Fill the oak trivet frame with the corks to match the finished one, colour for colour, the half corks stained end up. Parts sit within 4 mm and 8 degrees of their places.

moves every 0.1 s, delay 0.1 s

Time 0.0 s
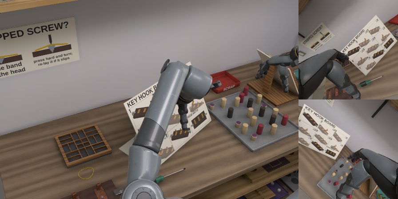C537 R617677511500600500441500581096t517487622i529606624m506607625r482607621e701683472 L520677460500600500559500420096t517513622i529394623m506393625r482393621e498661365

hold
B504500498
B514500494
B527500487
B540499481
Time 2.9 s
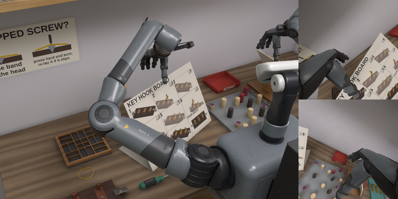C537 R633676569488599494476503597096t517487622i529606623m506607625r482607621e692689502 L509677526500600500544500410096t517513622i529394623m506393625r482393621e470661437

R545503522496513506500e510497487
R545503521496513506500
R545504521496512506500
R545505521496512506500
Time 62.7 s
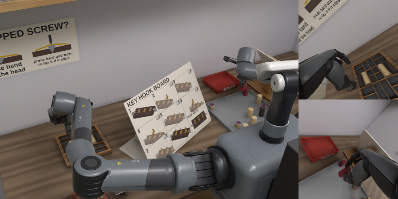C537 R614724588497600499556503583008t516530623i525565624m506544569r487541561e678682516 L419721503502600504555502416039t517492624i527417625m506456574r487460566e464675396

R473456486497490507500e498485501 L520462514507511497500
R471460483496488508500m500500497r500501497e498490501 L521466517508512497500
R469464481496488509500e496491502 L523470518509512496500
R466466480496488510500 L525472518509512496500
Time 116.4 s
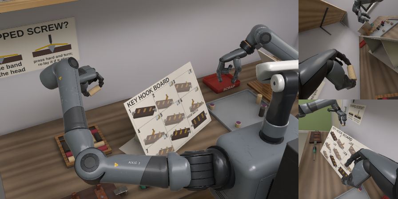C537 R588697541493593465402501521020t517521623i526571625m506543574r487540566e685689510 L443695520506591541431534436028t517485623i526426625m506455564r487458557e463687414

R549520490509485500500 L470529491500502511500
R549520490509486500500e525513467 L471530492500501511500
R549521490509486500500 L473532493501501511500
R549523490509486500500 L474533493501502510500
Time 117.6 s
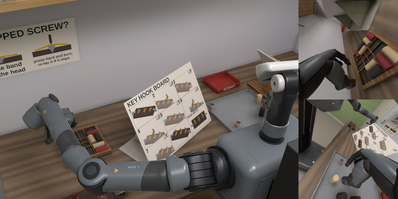C537 R639733532500600500405500469020t517521623i526571625m506543574r487540566e701717471 L415738512477587544420509441028t517485623i526426625m506455564r487458557e464698415

R502511500 L500509499
hold
R500500500
hold
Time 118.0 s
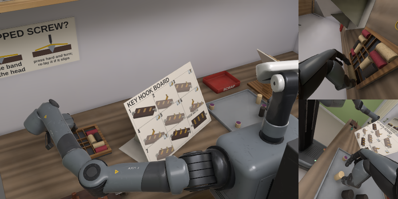C537 R640738532500600500405500469020t517521623i526571625m506543574r487540566e700718470 L414742511477587544420508441028t517485623i526426625m506455564r487458557e464699415

R500502500 L500501501
R500510500 L500508501
R500519500 L501515501
R500521500 L501516501
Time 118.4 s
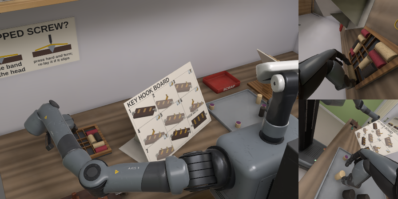C537 R640741532500600500405500469020t517521623i526571625m506543574r487540566e700718469 L414744512477587544420508441028t517485623i526426625m506455564r487458557e465700415

R500518500t500502500i500496500 L501513501
R500512500t500505500i500494500 L500509500
R501506500i500494500 L500506499t501491499i499509498r500499500
Rt500504500i500494500 L500503500t501497500i500503500r500499500
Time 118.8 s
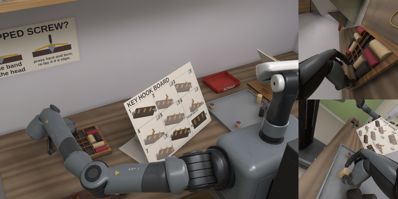C537 R640747532500600500405500469013t517525623i525566625m506543574r487540566e700720467 L415750512477587544420508441028t516485623i526426625m506455564r487458557e465703416

R500500500t500504500i500494500 L500502500t500501500i500499500r500501500
Rt500501500 Lt500501500i500499500r500501500
Rt500503499i500496498 L500499500t500502500i500498500
Rt501507498i500493497m500500498r500500498 L500493500t500502500i500498500
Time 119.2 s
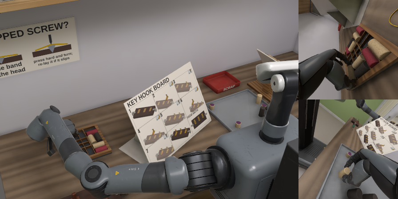C537 R640748532500600500405500469011t517526624i525563626m506543574r487540566e700720467 L415750512477587544420508441031t516487624i526424625m506455564r487458557e465703416

R500498500t501511497i499490496m500500497r500500497 L500485500t500505500i500493500m500500502r500500502
R500490500i499491497m500500497r500500497 L500475500i501493500m500501505r500501505
R500480500i499490497m500500497r500500497 L501468500t500502500m500500506r500502506
R499469500m500500497r500500497e503490509 L503463500m500500506r500501506e496484496
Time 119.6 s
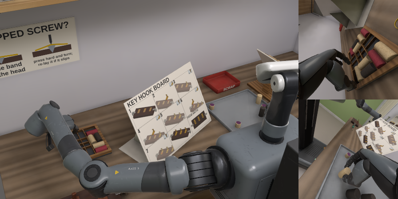C537 R640745533500600500405500469009t516528623i525562625m506544571r487540563e700720468 L415742512477587544420508441039t516491624i527417625m506456567r487459560e465701415

R496460501m500500497r500500497e503487514 L504460501500500499500m500500506r500500505e496482496
R489454502498502500500e501484522 L508460501500500497500
R480454504496505500500t503509498m500500497r500501497e499481528 L511462502500499495500
R471458507494508500500e498476532 L513462504499499494500m500500501
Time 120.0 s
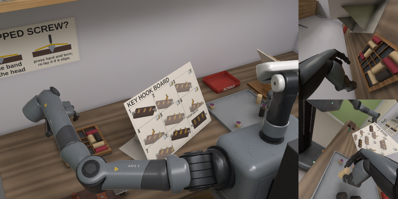C537 R636727533500600498404500471009t516528623i525562625m506544568r487540560e701715474 L417725512479587544420511441039t516491624i527416625m506456574r487460566e463694414

R464463509492511500500m500500497r500501498 L516463504499499493500
R460468510491513499500 L518465505499499492500
R456473509491514499500t502510498m500501498r500501499 L520466505499499491500
R454477510491514500500 L522467505500498491500
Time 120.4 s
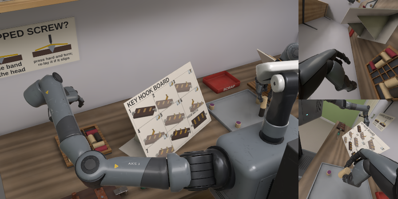C537 R621711536501599486401499488009t516527623i525562625m506544565r487542557e699702488 L425710514488590543423518439039t516491624i527416625m506456575r487460566e463689414

R452479510491514501500 L523468505500498491500
R452480510491514500500 L525469506499499490500
R452481511491515500500 L526470507499499489500
R451482511490515501500 L527473507499498489500e499491500
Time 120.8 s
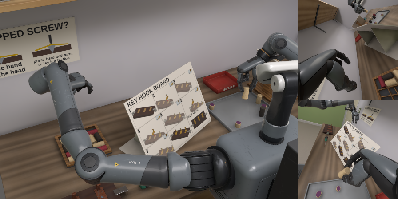C537 R597701540498596471401501511009t516527623i525562625m506545564r486542557e690687505 L437694517501591542429530437039t516491624i527416625m506456575r487460566e463685415

R451482510490514501500 L528474507499498489500
R451482509491514500500 L529474507499498489500
R451481508491514500500 L529475508500498489500
R451481508491514500500 L530476508500498489500
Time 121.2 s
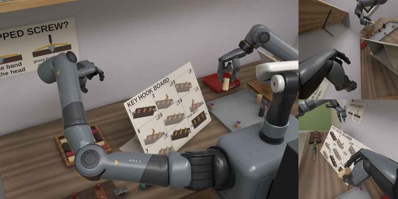C537 R576692543491590458405505531009t516528623i525562625m506545564r486542557e675688518 L450683521514590541437540434039t516491624i527416625m506456575r487460566e463683415

R451480508491514500500 L531477508499498488500
R452480507491513500500 L532478508499498488500
R452480507491513500500 L532480508500498488500
R451481506491514499500 L533482509500498488500e500498500
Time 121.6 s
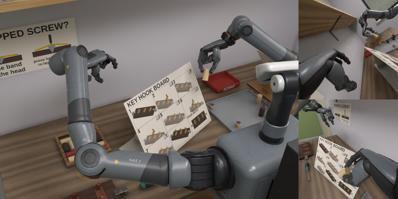C537 R556683546483583448413512547009t516528623i525562625m506545564r486542557e658684527 L464673524529587541447550431039t516491624i527416625m506456575r487460566e463682416

R451481505491514499500 L534483509499498488500e500497501
R451482505491514500500 L534484510499498487500e500500503
R451484504491515500500 L535487510499498487500e501503502
R449486502491515499500 L536490511500498487500e499501502
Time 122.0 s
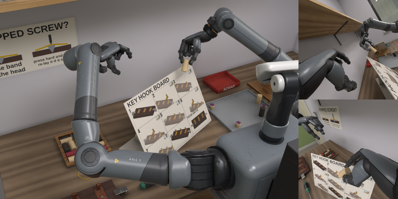C537 R537675548474577441423520561009t516528623i525562625m506545564r486542557e644680530 L478667528541582540458557429039t516491624i527416625m506456575r487460566e463682416

R449490500490515499500 L536493512500498488500
R454496498491513500500 L532497512499498489500
R462503495493511500500 L527503511499498491500
R473507493496508500500 L520506509500499495500
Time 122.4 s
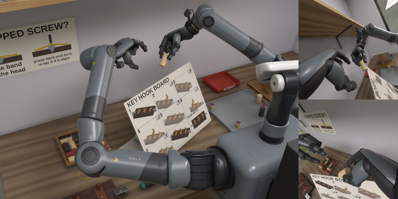C537 R515671547462568437438531572009t516528623i525562625m506545564r486542557e625674530 L494665534554573541471562427039t516491624i527416625m506456575r487460566e463683418

R482508492498504500500 L514507506
R491505495 L507504503
hold
Rt503510498
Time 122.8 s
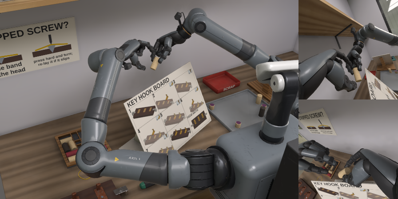C537 R510673545460567437440533573009t516528623i525562625m506545564r486542557e622675530 L498667536555572541472563427039t516491624i527416625m506456575r487460566e463684419

hold
L501501501
L507507506501500499500
L514514510
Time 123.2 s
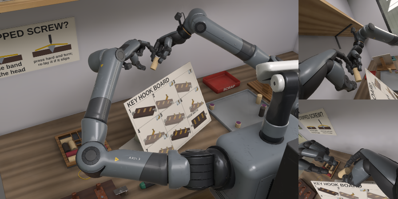C537 R510673545460567437440533573010t517527623i525562625m506545564r486542557e622675530 L498667537555572541472563428039t516491624i527416625m506456575r487460566e463684419

L515516511
L512514509t501498500i500502500
L507508506501500500500t501496500i500504500
R500500499 L504504502
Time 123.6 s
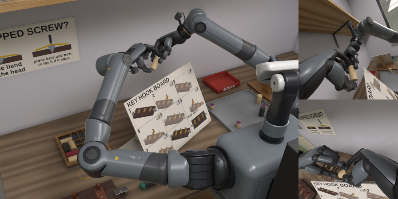C537 R510673545460567437440533573010t517527623i525562625m506545564r486542557e622675530 L504674541556571542472564428036t517490624i527418625m506456575r487460566e464687422

Lt500497500i500504500
L500501500t500497500i500505500
Lt500497500i500505500
Rt502508499i499492498 L500500500t500497500i500506500
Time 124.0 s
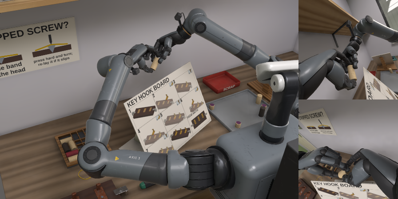C537 R510674545460567437440533573010t517527623i525562625m506545564r486542557e622675530 L504674541556571542472564428031t517487624i526423625m506456575r487460566e464688422

R500499500t501503499i500497499 L499499499t499500500i500503499
R499498499t500499500i500501500 L499498499t500496500i500506499m500500499r500500499
R499497499t500499500i500501500 L498497498t500491499i499509498m500500497r500500497e499494497
R501496501t500498500i500502500 L497496498t501489499i499510498e499495497
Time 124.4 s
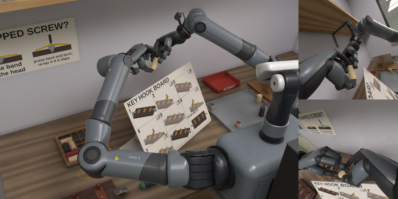C537 R510673545460567437440533573012t517526624i525564625m506545564r486542557e622675530 L504674541556571542472564428029t516486624i526425625m506456573r487459565e463687422

R507493505501499500500t500498500i500502500e504495500 L494494496m500500497r500500497
R516491508502498500500t500495500i501507500m500500502r500499501e511494501 L490493495500500501500t502489499i499511498m500500497r500500497
R530493509504494501500t500497500m500499506r500499505e519499503 L483493493499501504500m500500497r500500497
R541498509507489501500m500500506r500498506e526506503 L477495492498503507500m500500497r500500497
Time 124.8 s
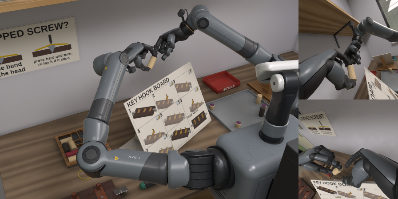C537 R517670548462569438437530572019t517522624i526570625m506544566r487541559e627674530 L499671539554573542471563428028t516486624i526426625m506456569r487459561e463685420

R547504510509487501500m500500506r500499506e532508502 L472500493498504510500
R550510510510486501500m500500505r500499505e537510500 L470506494499504511500m500500497r500499497
R551514509510485500500m500500504 L470509495499503511500
R550517508509485500500r500500502 L470512496498503511500m500500497
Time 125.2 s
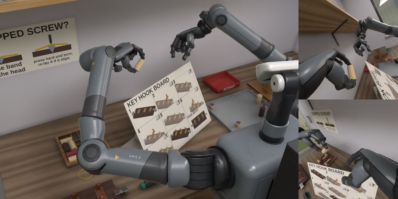C537 R536673552471576442425520563020t517522623i526571625m506544573r487540565e638677531 L488673536546580538459557429028t516486624i526426625m506456566r487459558e463684422

R550519508509486500500 L470515496498504512500r500499499
R549521508509486501500m500500501 L471517497498504512500
R549521506509486501500 L473518498498503511500
R550521504509487500500 L473519498498503511500
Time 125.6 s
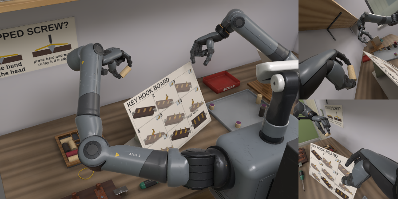C537 R560683556483584449412510546020t517522623i526571625m506544575r487540566e657685527 L473681534532589533445546430028t516486624i526426625m506456564r486458557e464683425

R550520503509487500500 L474520498498503510500
R550520502509486500500e535503483 L475521498498503510500
R550520500509487500500e534502481 L476523499498503510500
R551519499509487501500e534503478 L476523499499503510500
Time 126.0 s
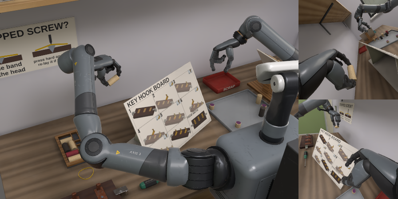C537 R582692557491591459405504530020t517522623i526571625m506544575r487540566e673687520 L461690533520594529436535432028t516486624i526426625m506456564r486458557e465684428

R551518497508487501500 L477524499499503510500
R552518496508487500500 L479526499498503510500t503488499m500499499
R551517494508488500500 L479526499498503509500
R551517493508488500500 L480527499499503509500
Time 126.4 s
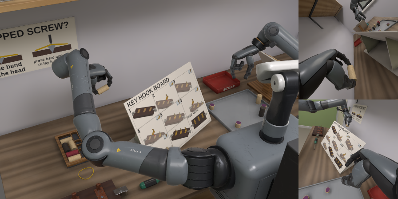C537 R605700556496596471401499512020t517522624i526571625m506544575r487540566e687687508 L451702532508596526428524434029t517485624i526426625m506455563r486458557e466685431

R552517492508488500500 L481528499499502509500
R552517491508488500500 L482529499499502508500
R551518490508488500500 L484530500499502507500
R551520490508488500500 L485531500499502507500e501504503
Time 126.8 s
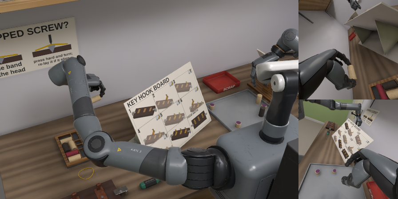C537 R624707553499598482400498496020t517522624i526571625m506544575r487540566e695684498 L444712532499597524424515437029t517485624i526426625m506455563r486458557e466687433

R550523491507488500500 L486531500499502507500
R549527491507488500500 L488531500499502506500
R545532492507489500500 L491534500499501505500
R540536494507490500500 L492533500500501504500
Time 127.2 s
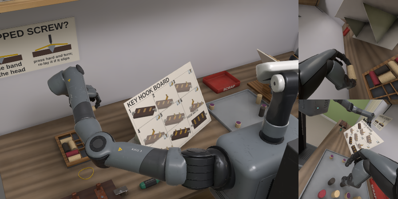C537 R648719550500600495403499476020t517522624i526571625m506544575r487540566e702697484 L437728532490597523421506439029t517485624i526426625m506455563r486458557e467691435

R531538496505493500500 L494530499
R521538498502496500500 L497526500500500501500
R511531499e501508491 L498520500
R505522500500500499500 L499514500
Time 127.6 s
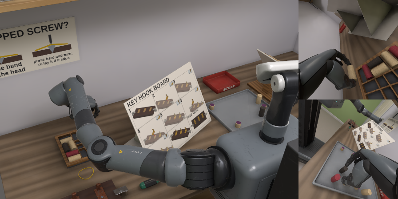C537 R657733549499600500405499469020t517522624i526571625m506544575r487540566e703704478 L436739532488597523421504439029t517485624i526426625m506455563r486458557e468695435

R502511499 L500507500
hold
R500500500
hold
R500502501 L500501500
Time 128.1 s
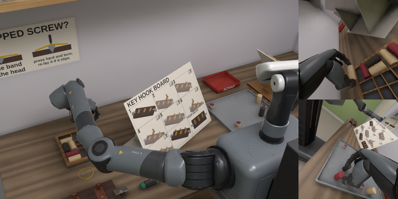C537 R658738549500600500405500469020t517522624i526571625m506544575r487540566e703705477 L436742532488597523421504439029t517485624i526426625m506455563r486458557e468696436

R500510501 L501508500
R500520500 L502516500
R500522500 L501517500
R500518500t500503500i500496500 L500514500
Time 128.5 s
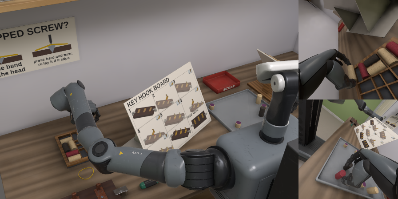C537 R658743549500600500405500469020t517522624i526571625m506544575r487540566e703708476 L436746532488597523421504439029t517485624i526426625m506455563r486458557e469699436

R500511500t500505500i499494500 L500509500
R500506500i499494500 L501506500t501491499i499508499
Rt500504500i499494500 L501504500t501497500i500503500
Rt500504500i499494500 L500503500t500501500i500499500
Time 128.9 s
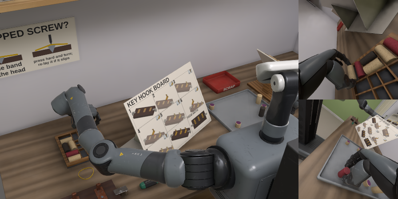C537 R658748549500600500405500469013t517526623i525566625m506544575r487540566e702709476 L436750532488597523421504439029t517485624i526425625m506455563r486458557e469700436

Rt500501500i500498500 Lt500502500
Rt501503499i500495498 L500499500t500502500i500499500
Rt501507498i499492497m500500497r500500498 L500494500t500502500i500498500
R500499500t501511497i499489496r500500497 L500487499t500505500i500493500m500500502r500501502
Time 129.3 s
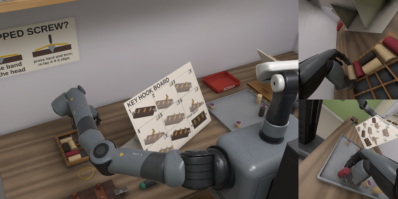C537 R658748549500600500405500469010t517526624i525562625m506544575r487540566e702709476 L436750532488597523421504439032t517488624i526424625m506455563r486458557e469700436

R500491500i499491497m500500497r500500497 L500480499t500504500m500501506r500501505
R500480499i499490497m500500497r500500497 L500474500t500502500m500502507r500502506e496486498
R498467499m500500497r500500497 L500469500i500498500m500501507r500501506
R495458501t503510498m500500497r500500497 L501467500m500500505r500501505
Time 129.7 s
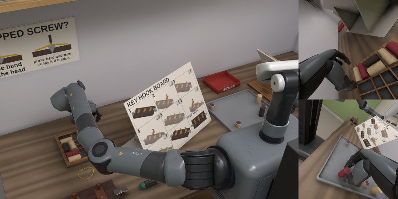C537 R658742549500600500405500469009t516528623i525562625m506544570r487540562e703707477 L436741532488597523421504439038t517492624i527417625m506457570r487460562e468695435

R487454502498502500500e501481512 L503467500m500499504r500500503
R478454502496505500500m500500497r500500497 L504468500500500499500
R468459502494508499500 L506468499500499497500r500500501
R461464503493511499500m500500497r500501498 L508469499500498496500
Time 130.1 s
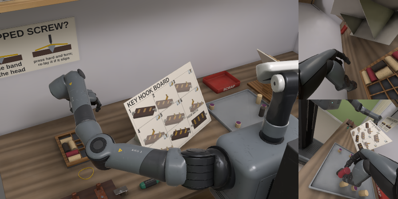C537 R651722549500600496403499474009t516528623i525562625m506544567r487540559e702698484 L438727532489597523421505439039t517492624i527416625m506456574r487460566e467690434

R456470503492512500500 L510469499501498495500
R453474503491512500500e493470519 L511470499501498493500
R451478504491513500500m500501498r500501499 L514471499501498492500
R450480504492513500500 L516472499501498492500
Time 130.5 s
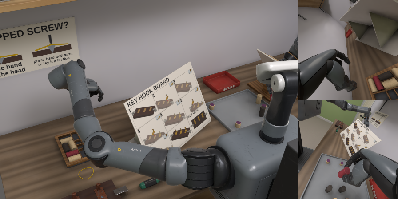C537 R631709550501599483400499491009t516528623i525562625m506544565r487541558e699685493 L442713531496597524424513437039t517492624i527416625m506456575r487460567e466686432

R450482503492513500500 L517475498501497491500
R450482504491513500500 L518475499501497491500
R449483504491513501500 L520476499501497490500
R448484504492513501500 L521475500502497490500
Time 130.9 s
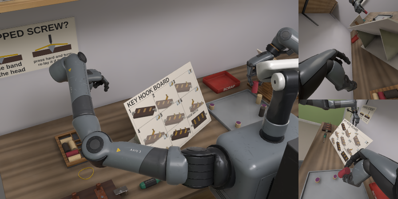C537 R610701551498595470401501510010t516528623i525562625m506545563r487542557e691681504 L451702531507596526429523434039t517492624i527416625m506456575r487460567e465685429

R449484503492513500500 L521476499502497490500
R449483502492513500500 L521477498501497490500
R449482502492513500500 L521477499501497490500
R449482502491513500500 L521477500501497490500e497495491
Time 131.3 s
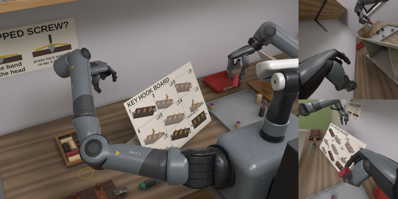C537 R588693551492591459404504529010t516528623i525562625m506545563r487542557e678684516 L460691531520594528436535431039t517492624i527416625m506456575r487460567e464685426

R449482502491513500500 L521476500502497490500
R449481501492512500500 L521476500502497491500
R449480501492512500500 L521476500502497491500
R449481500492513500500e463490516 L521477499501497490500
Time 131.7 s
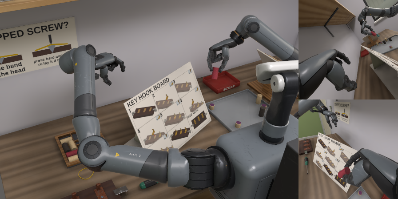C537 R566685552485585449411511545010t516528623i525562625m506545563r487542557e662683525 L470681531532589532445545429039t517492624i527416625m506456575r487460567e464683423

R449482500492513500500e463488513 L521477500501497490500
R449483499492513500500e462487511 L522477501502497491500
R448484499492513500500 L523478502502497491500
R448485498491513500500 L524480502501497490500
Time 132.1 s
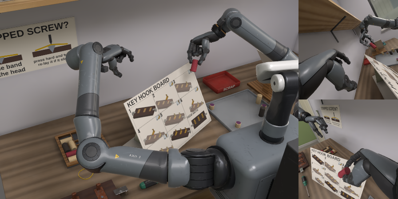C537 R544676551475578443421518559010t516528623i525562625m506545563r487542557e646677530 L480671532542583536456553428039t517492624i527416625m506456575r487460567e463682421

R448488496491513499500 L526485503501497489500
R448492495491514499500 L527489504502497489500
R452497492492513500500 L525496505502497491500
R459503491493511500500 L522502505502497493500
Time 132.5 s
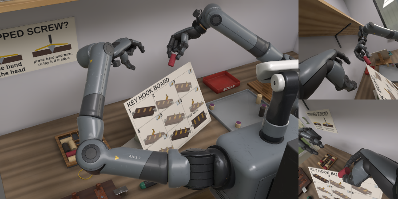C537 R522671549465570438434529570010t516528623i525562625m506545563r487542557e629673531 L491664534553575540468561427039t517492624i527416625m506456575r487460567e463683419

R471507491496507500500 L516506505
R482508491 L510507505
R491505494 L505504503
L502501501
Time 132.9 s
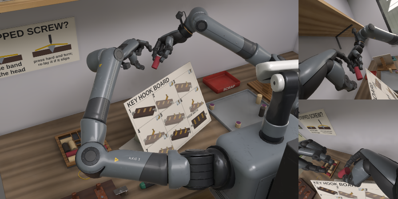C537 R510673545460567438440533573010t516528623i525562625m506545563r487542557e623674530 L497667536555572542472563428039t517492624i527416625m506456575r487460567e463684419

hold
hold
L507508505500500499500
L515515510e500503503
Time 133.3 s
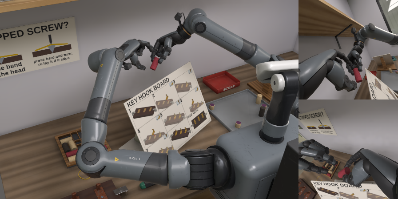C537 R510674545460567438440532573010t516528623i525562625m506545563r487542557e623674530 L499668537555572542472563428039t517492624i527416625m506456575r487460567e463685419

Re501496500 L516517511500499499500
L512513509t500499500i500503500
L508508505t500497500i500505500
L504504502
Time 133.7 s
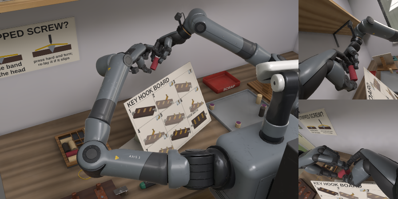C537 R510674545460567438440532573010t516528623i525562625m506545563r487542557e624673530 L504674541556572542473563427037t517491624i527419625m506456575r487460567e463686421

Lt500497500i500505500
Lt500497500i500505500
Li500505500
Rt502508499i499492498r500501500 Lt500497500i500500499
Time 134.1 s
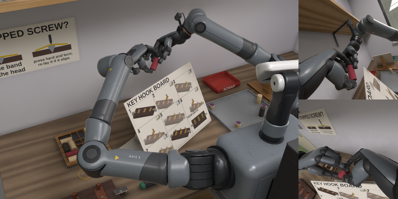C537 R510674545460567438440532573010t516528623i525562625m506545563r487542557e624673530 L504674541556572542474563427031t517487624i526424625m506456575r487460567e463686421

R500499500t501503499i500497499 L499499499t500496500i500499500
R499498500t500499500i500501500r500499500 L498498499t500500499i500502500
R499497499t500499500i500501500r500499500 L498497499t500497500i499507500m500500499r500500499
R500496500t500498500i500502500 L497497498t500494499i499512498m500500497r500500497
